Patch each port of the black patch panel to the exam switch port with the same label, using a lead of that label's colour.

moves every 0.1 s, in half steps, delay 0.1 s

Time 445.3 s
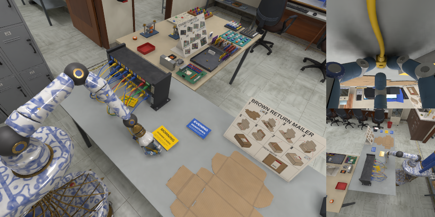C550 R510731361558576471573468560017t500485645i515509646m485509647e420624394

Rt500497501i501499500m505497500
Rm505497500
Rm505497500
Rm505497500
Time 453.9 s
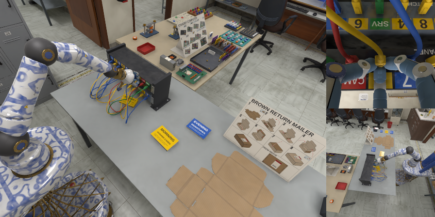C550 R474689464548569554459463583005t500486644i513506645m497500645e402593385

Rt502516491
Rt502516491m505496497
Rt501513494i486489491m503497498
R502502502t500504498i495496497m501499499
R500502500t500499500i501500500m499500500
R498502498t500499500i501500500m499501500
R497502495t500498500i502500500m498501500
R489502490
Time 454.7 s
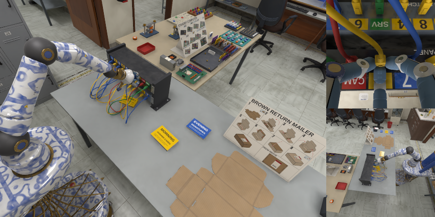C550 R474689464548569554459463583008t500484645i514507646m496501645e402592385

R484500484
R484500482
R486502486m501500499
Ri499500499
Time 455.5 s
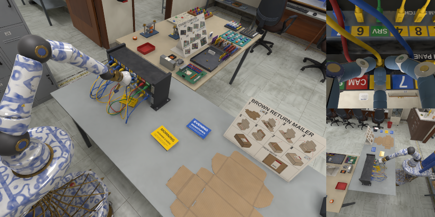C550 R471689460548569554459463583010t500484645i515507645m494503645e398590384

Rt500501502i497500501
Rt500502501
Rt500504500i496499500
Rt500501500i496498500m499501501
Rt500499500i496498500
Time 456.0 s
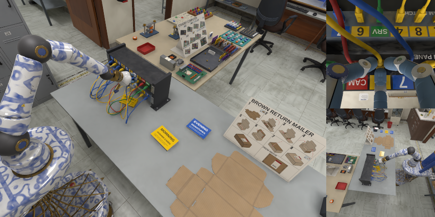C550 R471690460548569554459463583008t500486647i512507646m492504646e398591384

Rt500499500i496498500
R500500500t500501500i500499500
Rt500511495i490494493m511493493
Rt500516492i483490488m518490488
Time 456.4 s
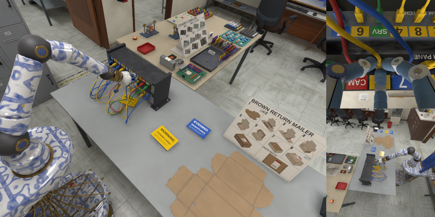C550 R470690460548569554459463583007t500485647i510505647m491505647e398590384

Ri484491489m516491489
R503502505t500507497i490495494m508496495
R509502509t500503499i494497497m504498498
R510502514t500504498i492497496m505497497
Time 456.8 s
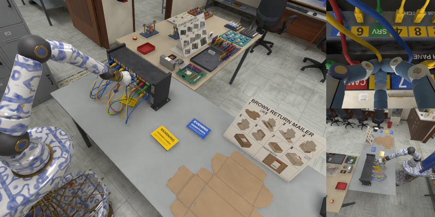C550 R470689460548569554459463583000t500491645i508503645m496502644e398590384

R514502518t500496502i502503502m499500503
R515502522m500500503
R517504525
Rt500498501m504498500
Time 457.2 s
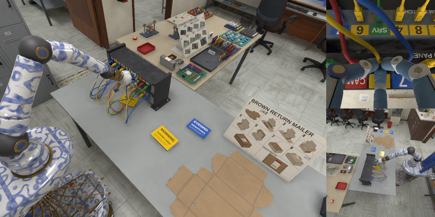C550 R471689461548570553460464584003t500488645i510504646m495502647e399591384

Rt500500501i497499499m504498499
Rt500504499i492496496m507496495
Rm507497495
hold
R513506522
R513508526
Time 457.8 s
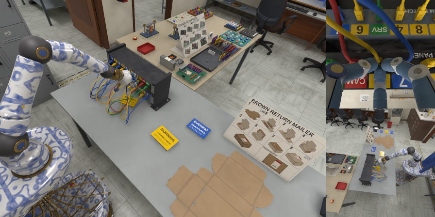C550 R471689461548570553460464584002t500487645i509505646m496501646e399591385

hold
R515508526
hold
hold
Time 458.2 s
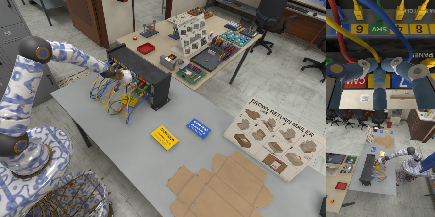C550 R471689461549570552460464585002t500486645i509504646m496501646e399592385

R515508526
R514508528
hold
R515510526
R515510526
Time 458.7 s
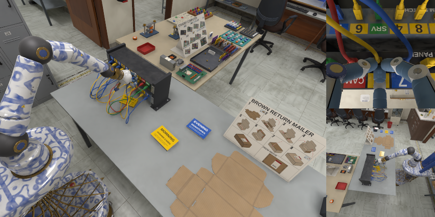C550 R471689462549570552460464585002t500486645i508504646m496501646e399592385

hold
hold
R511510522t500503499i496498497m505499497
R508508517t500500501i501501499m498503499
R499506508t500496502i506504501m490507501
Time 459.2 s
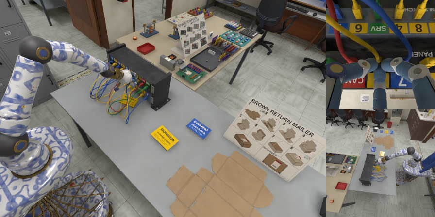C550 R471689462549570552460464585002t500486645i508504646m496501646e399592385

R488504496t500498502m490507501
R478498481502498500500t500491502i509505501m487508501
R468492467t500485501i511507500m486508500
R461478460500502502500t500480500i514508500m485509500
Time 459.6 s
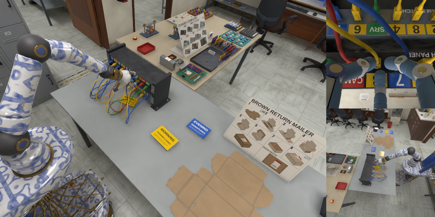C550 R469689461548569554459463584016t500483646i514508646m487507646e396590385

R463466459500504502500t500483500i516509501m484510501
R468458457498504502500t500490500
R476456452498506502500i507504500
R500458443498508502500m497502500
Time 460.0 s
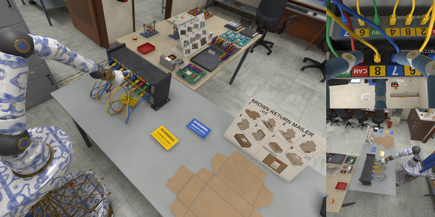C550 R461682452549570553461463585055t500463647i530517647m470517647e388582378

R529462439496508501500
R560470434495508503500
R578474430497508504500
R589474425498508502500
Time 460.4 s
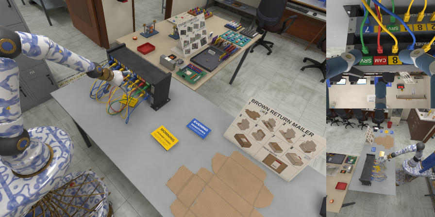C550 R466674438550572548467465587059t500462647i533519647m467519647e390575366

R589474425496508501500
R582478433497508504500
R571482441498508502500
R550488458498506502500
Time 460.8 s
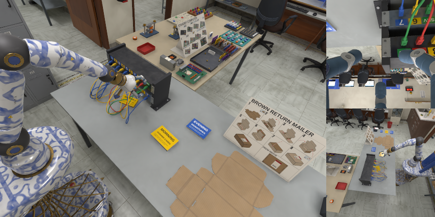C550 R484669423552574544473466590060t500462647i533519647m467519647e405573352

R528492476
R514496488
hold
hold
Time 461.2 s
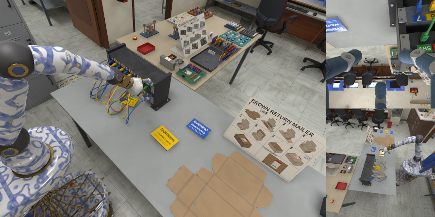C550 R492667417552574542475466591060t500462647i533519647m467519647e409574346

hold
hold
hold
hold
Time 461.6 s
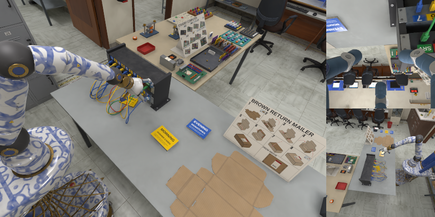C550 R492667417552574542475466591060t500462647i533519647m467519647e409574346

hold
hold
hold
hold
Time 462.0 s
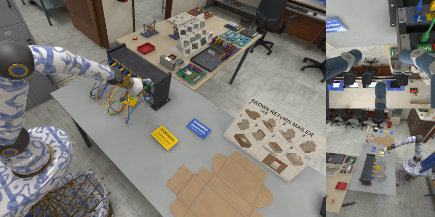C550 R492667417552574542475466591060t500462647i533519647m467519647e409574346

done
